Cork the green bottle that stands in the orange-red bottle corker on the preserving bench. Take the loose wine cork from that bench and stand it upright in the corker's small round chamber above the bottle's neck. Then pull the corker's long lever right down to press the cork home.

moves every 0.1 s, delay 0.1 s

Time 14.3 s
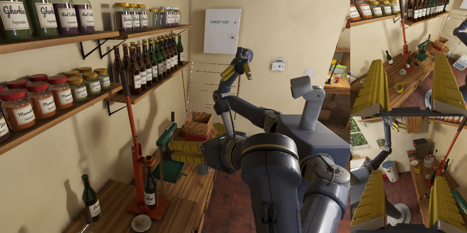C526 R579578525458532415415520549110e584636610 L511578370458533584587489548110e562641313

hold
L497509505499499499500
L492523512497497498500
L487534519496495497500
L486540522496494496500
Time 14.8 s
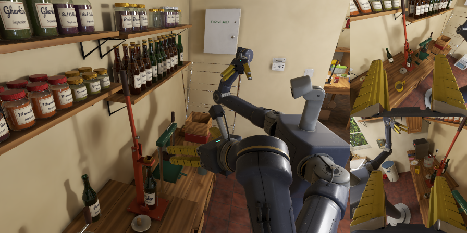C526 R579578525458532415415520549110e584636610 L509585374456536582585489551110e562644313

L485543523495494496500e496524506
L484544523495494496495e495523507
L484544524495494496500e496522507
L485544524495494496492e497520507
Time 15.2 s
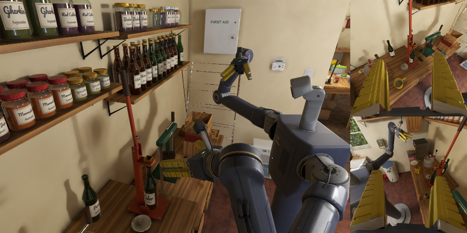C526 R579578525458532415415520549110e584636610 L502604384451545575579488560105e561654315

L485544523495494496500e496518508
L485544523494494496492e495517509
L485543523494494496500e494516510
L485544524495493496492
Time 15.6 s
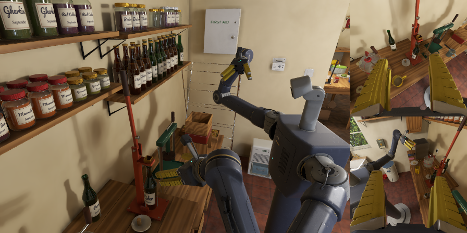C526 R579578525458532415415520549110e584636610 L496624395447553566573489568092e559663319

L485543524495493496500
L485543523495494496491
L485543523495494496500
L485544523495494496491e491516517
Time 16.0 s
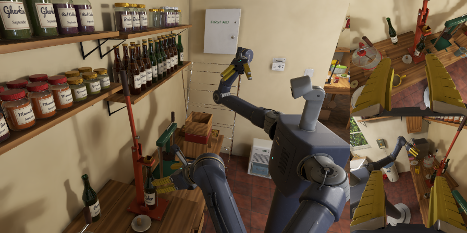C526 R579578525458532415415520549110e584636610 L490640404445560557566490575079e557670324

L485544523495494496500e490516519
L485544523495493496491e490514519
L485543523495493496500e492507515
L484543522495494496491e492496508
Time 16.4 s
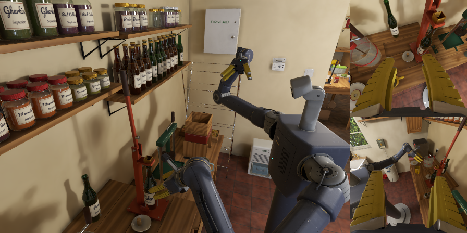C526 R579578525458532415415520549110e584636610 L482663416444569546557492582064e553676332

L483544519495494496500e492493508
L483545518495494496491e491495510
L483545517495493496500e489495513
L482545516495493496500e488491514
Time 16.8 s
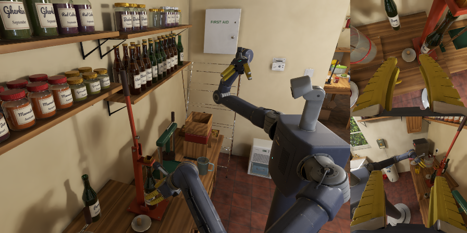C526 R579578525458532415415520549110e584636610 L475682425445576534548496587051e549675337

L481545514495494497500e488493515
L481545513496495497500e489497517
L481545512497497498500e492507519
L481543511e495510517
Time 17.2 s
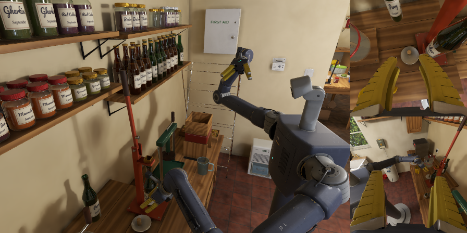C526 R579578525458532415415520549110e584636610 L466702431446581524541500591051e544673344

L482540509500499500500e497510514
L484534506e498512513
L487526505
L490520503
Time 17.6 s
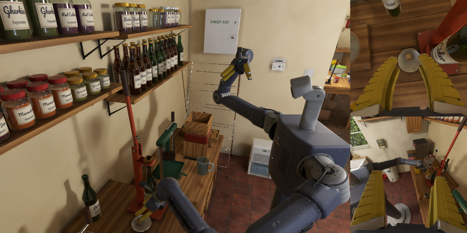C526 R579578525458532415415520549110e584636610 L459719435446581523540500592051e542677351

L494513502
hold
L499500500
hold
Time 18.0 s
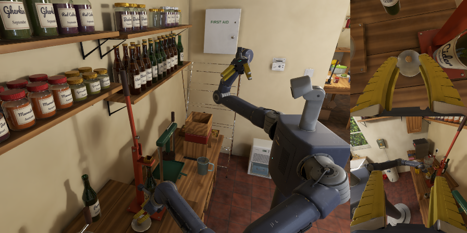C526 R579578525458532415415520549110e584636610 L457724436446581523540500592051e542681354

hold
L499502500500500500497
L494510503
L488519505
L486523505
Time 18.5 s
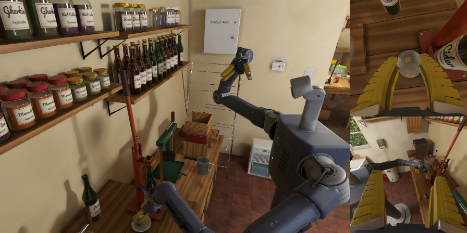C526 R579578524458532415415520549110e584636610 L456725436446581523540500592051e542682355

L488523505501500501497
L491518504
L494514503
L497507501
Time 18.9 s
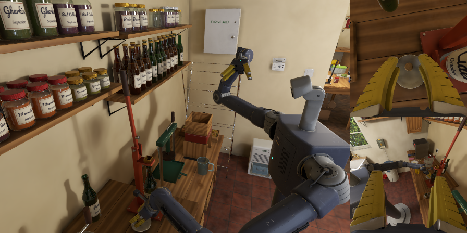C526 R579578524458532415415520549110e584636610 L450735439446581524540499592048e542687361

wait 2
L500500500500500500460
L500500500500500500460
L500500500500500500460
hold
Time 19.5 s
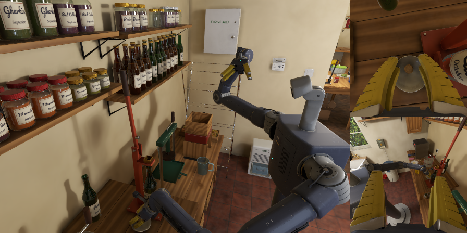C526 R579578525458532415415520549110e584636610 L450737439446580524540499592048e542688362

hold
L500500500500500500460
L500500500500500500468
hold
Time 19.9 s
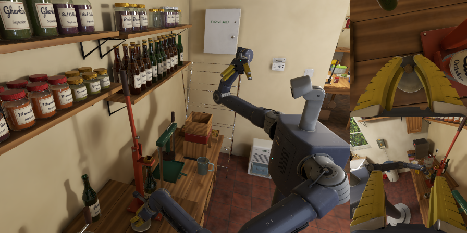C526 R579578525458532415415520549110e584636610 L450737439446580524540499592026e542688362

hold
hold
L502489499
L504476498
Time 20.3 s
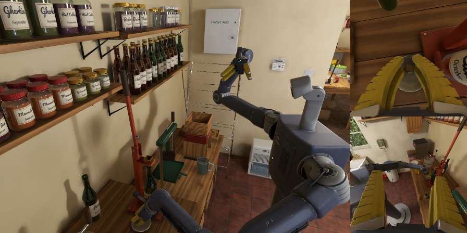C526 R579578525458532415415520549110e584636610 L450737439446581524540499592020e542687362

L506466498
L509462499
L511456501
L512452501
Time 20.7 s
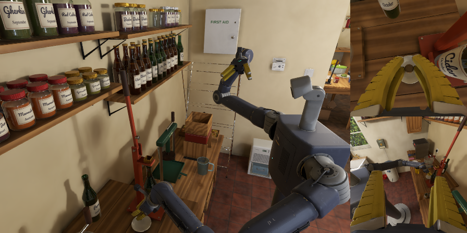C526 R579578525458532415415520549110e584636610 L453723438445580524540500592020e540681358

L513451503499500499500
L514452505
L515452506
L516453506500499499500
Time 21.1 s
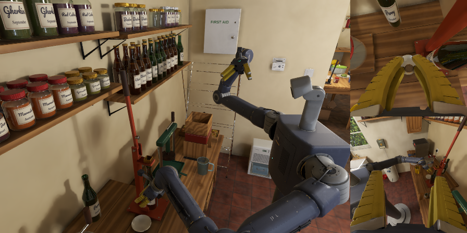C526 R579578525458532415415520549110e584636610 L458702439445580523540500592020e538668354

L516452506
L516452507
L515453507
L515453507
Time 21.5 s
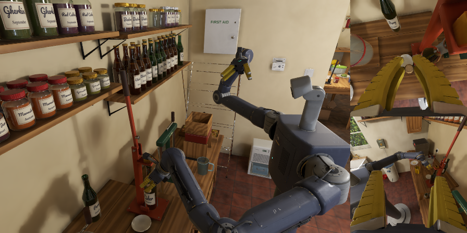C526 R579578525458532415415520549110e584636610 L466681442445580523539500592020e535654353

L515452507
L515453509500499500500
L514457515
L513462521
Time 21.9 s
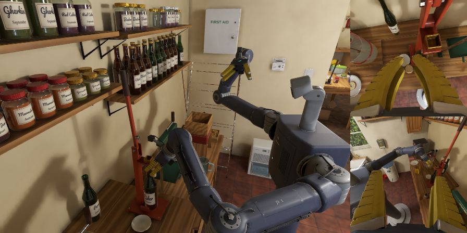C526 R579578524458532415415520549110e584636610 L472660445445580523538500592020e534640355

L511470524
L508479524
L505488521
L503493517e496496516
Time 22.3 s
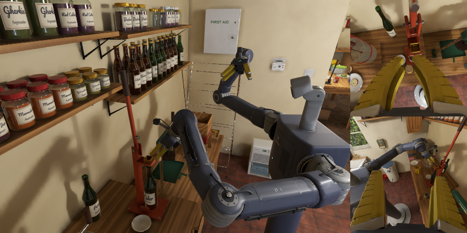C526 R579578525458532415415520549110e584636610 L477647454445581522538500593020e532628363

L502497510
L501499504
hold
hold
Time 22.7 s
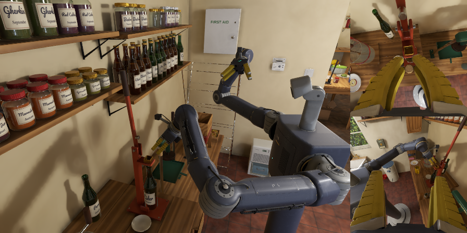C526 R579578525458532415415520549110e584636610 L478645460445581522538500593020e530627368

hold
L488501505
L476504510500500499500
L471508512
L472509512
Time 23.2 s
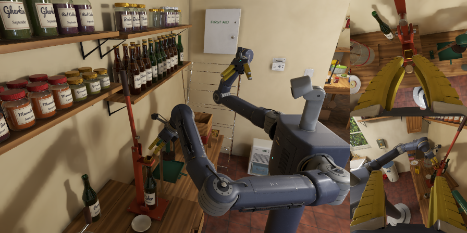C526 R579578524458532415415520549110e584636610 L475645461446581522538500593020e530627371

L478509509e498499512
L486509506e499498506
L494508503
L498510501
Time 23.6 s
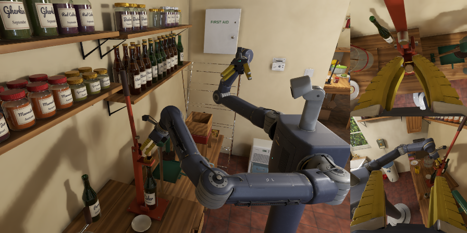C526 R579578525458532415415520549110e584636610 L464649466446581522538500593020e528628377

L499510500
L500509500
L501510500
L500510500
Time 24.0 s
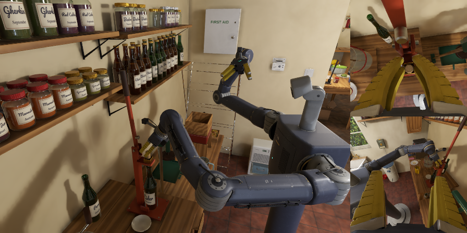C526 R579578525458532415415520549110e584636610 L463653466446581522538500593020e528631377

L500508500
L500506500
hold
L500501500
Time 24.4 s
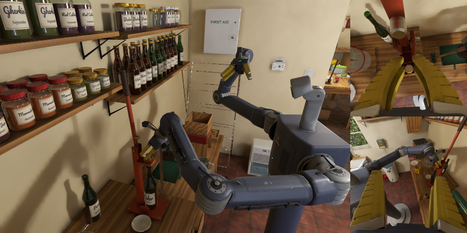C526 R579578525458532415415520549110e584636610 L463657466446581522538500593020e528633377

hold
hold
L500501500500500500522
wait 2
L500500500
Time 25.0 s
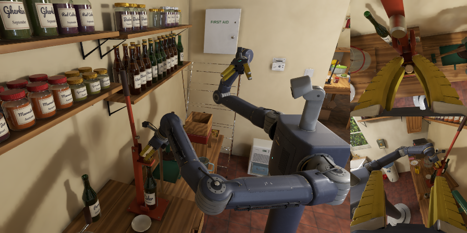C526 R579578525458532415415520549110e584636610 L463657466446581522538500593022e528633377

hold
hold
L504494498
L511484496
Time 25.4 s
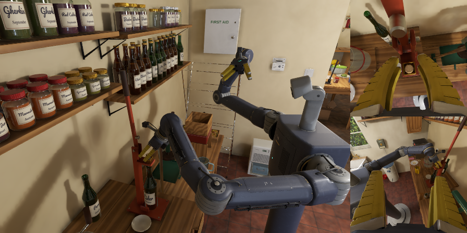C526 R579578525458532415415520549110e584636610 L463657466446581522538500593043e528633377

L515471494500500501504
L516462493501500502500
L513454494502499504508
L506449498502499506500
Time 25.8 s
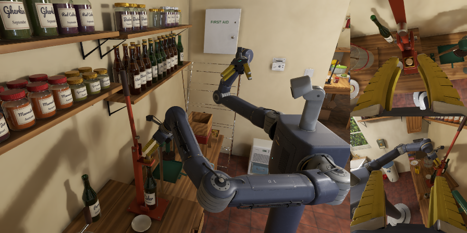C526 R579578525458532415415520549110e584636610 L469646464444580523538500593043e530626373

L499446501502500506500
L494445502502500506500
L492445502503499507500e505474510
L492445504503499507500e505476511
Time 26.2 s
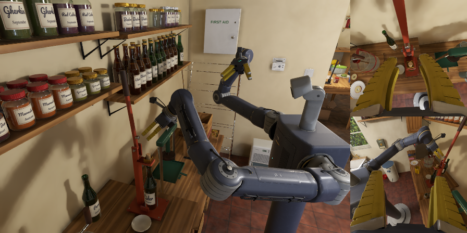C526 R579578525458532415415520549110e584636610 L469622464437573525537500593053e532613373

L491446504503499507500e506475512
L491445503502499507500e507474513
L488446504502499507500
L483448506503499508500
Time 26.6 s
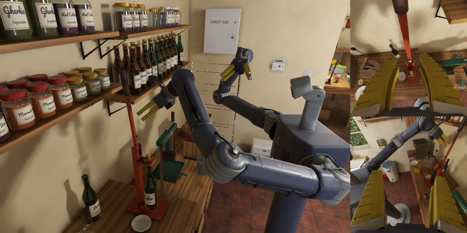C526 R579578525458532415415520549110e584636610 L466601465431567527536500593053e535601379

L477451509503499508500
L472456510502499508500
L469462512502500506500
L469471511501500504500
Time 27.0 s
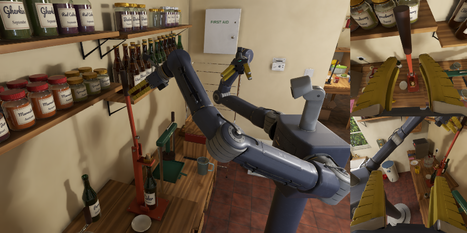C526 R579578524458532415415520549110e584636610 L456576469423557529535500594053e538591391

L473479510
L478485508
L485492505
L493497502
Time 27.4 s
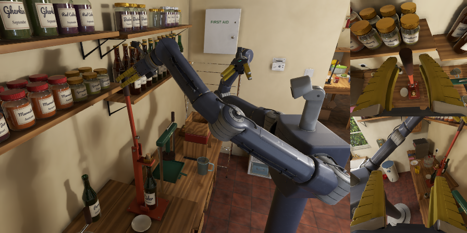C526 R579578525458532415415520549110e584636610 L446567473422556529535500594053e543585410

hold
hold
L499501501501500500460
hold
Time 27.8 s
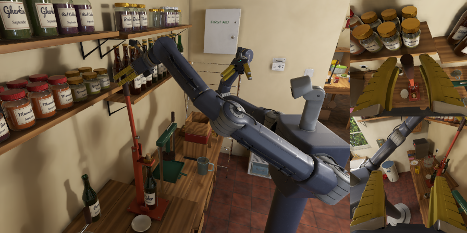C526 R579578524458532415415520549110e584636610 L443565473422555529535500594053e544584413

L500500500
hold
hold
hold
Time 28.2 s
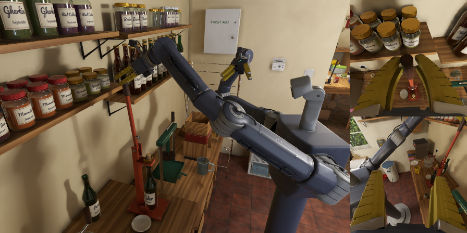C526 R579578525458532415415520549110e584636610 L443565474422555530535499594033e544584413

hold
hold
hold
hold
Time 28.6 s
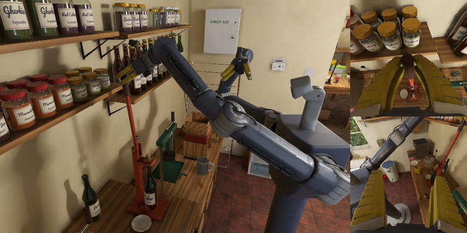C526 R579578524458532415415520549110e584636610 L443565473422555529535499594024e544584413

L511500497499500499500
L524500493499500498500
L537501488499500496500
L545504485498501494500
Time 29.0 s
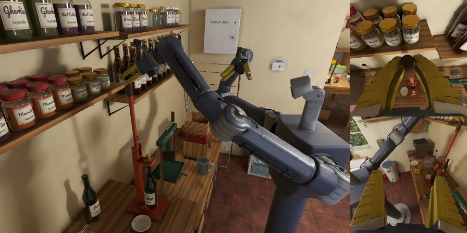C526 R579578524458532415415520549110e584636610 L450565471422556529534500594023e543584405

L548507484498501494500e502498459
L548510484498500494500
L546513484498500493500
L546516484498500493500
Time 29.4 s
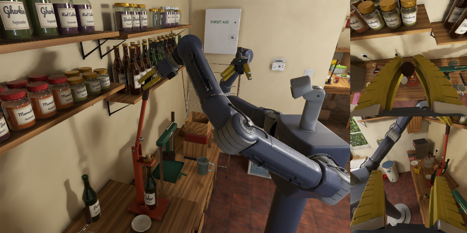C526 R579578524458532415415520549110e584636610 L468567464425561527534500594023e543583386

L544520485498500493500
L543522485498500493500
L541526486498501493500
L540528486498501494500e502508476
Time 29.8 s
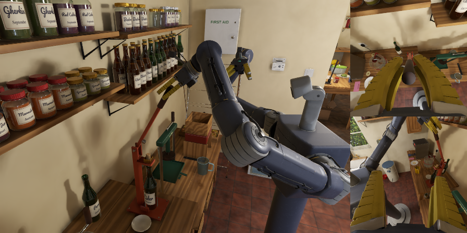C526 R579578525458532415415520549110e584636610 L487576457431567525534500594023e545583372

L538531487498500494500e501510479
L535533488498500493500e501510481
L533536488498500493500e499512483
L531539489497500494500e498515484
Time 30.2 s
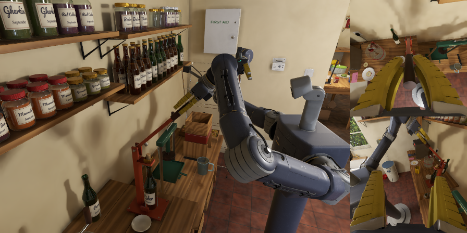C526 R579578525458532415415520549110e584636610 L504589451436573524535500594023e546588361

L529541490497500494500
L526542490498500494500
L523544491
L521546492499500497500
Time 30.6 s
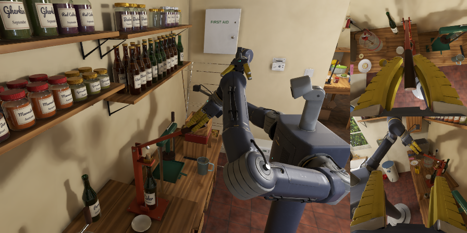C526 R579578525458532415415520549110e584636610 L517607446442578522535500594023e544596354

L517547494499500497500
L514547495499500497500
L511546496499500497500e492529496
L508542497e492528498
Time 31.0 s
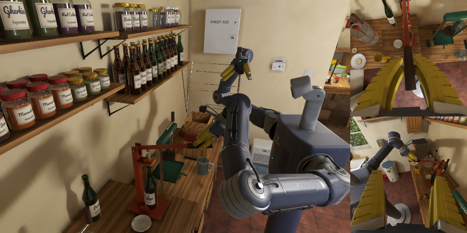C526 R579578525458532415415520549110e584636610 L525631443444580521534499594023e542607350

L505538498499501498500e494525499
L503534499499501498500e495522499
L501531499499500498500e496520500
L500530500499500498500
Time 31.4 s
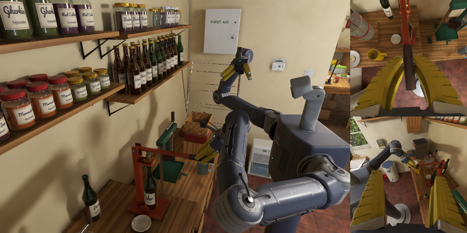C526 R579578525458532415415520549110e584636610 L527647443446581521535500594023e539619349

L499529500499500498500
L498532500
L496535501499500498500
L495542501
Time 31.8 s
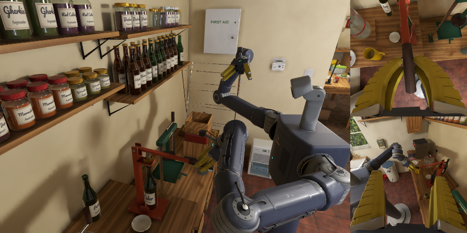C526 R579578525458532415415520549110e584636610 L526658443446582520535500594023e537626349

L492532503
L493524502499500498500
L493518502
L494512502
